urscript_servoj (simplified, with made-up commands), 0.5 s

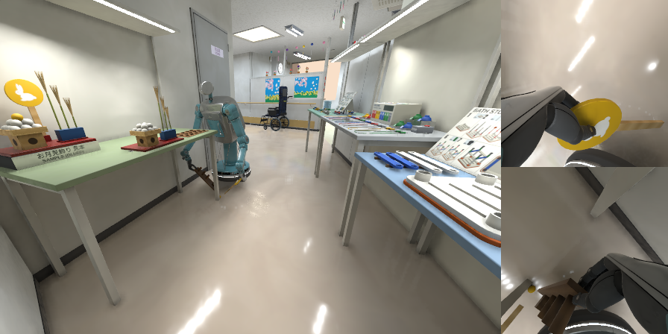R joints 31 22 -34 66 51 -67 79, 387 -152 277, -37 80 -47, 9 -47 -88, 7, tips 15 32 125, 22 53 125, 5 55 125. L joints 10 16 18 63 24 -82 71, 223 364 248, -21 -76 -61, 42 -64 65, 4, tips 15 -35 124, 21 -54 126, 5 -54 125. Torso joints 21. Base. Camera 1389 1541 1036, -70 -62 -37, -66 75 -1
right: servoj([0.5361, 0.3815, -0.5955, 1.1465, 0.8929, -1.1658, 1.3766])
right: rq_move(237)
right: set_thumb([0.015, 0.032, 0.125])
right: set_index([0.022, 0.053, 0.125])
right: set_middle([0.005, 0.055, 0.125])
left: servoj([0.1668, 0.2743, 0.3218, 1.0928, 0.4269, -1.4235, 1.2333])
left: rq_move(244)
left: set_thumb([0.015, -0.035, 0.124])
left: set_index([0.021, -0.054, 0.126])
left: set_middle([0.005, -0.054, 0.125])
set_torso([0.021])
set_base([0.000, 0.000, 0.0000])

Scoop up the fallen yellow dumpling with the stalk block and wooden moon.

right: servoj([0.5585, 0.3537, -0.5976, 1.0832, 0.9018, -1.1495, 1.3454])
right: rq_move(255)
right: set_thumb([0.020, 0.068, 0.108])
right: set_index([0.019, 0.033, 0.115])
right: set_middle([0.005, 0.045, 0.120])
left: servoj([0.2004, 0.2709, 0.3111, 1.0339, 0.4174, -1.3936, 1.2281])
left: rq_move(255)
left: set_thumb([0.016, -0.050, 0.119])
left: set_index([0.020, -0.043, 0.122])
left: set_middle([0.004, -0.049, 0.123])
set_base([0.000, 0.000, 0.0001])
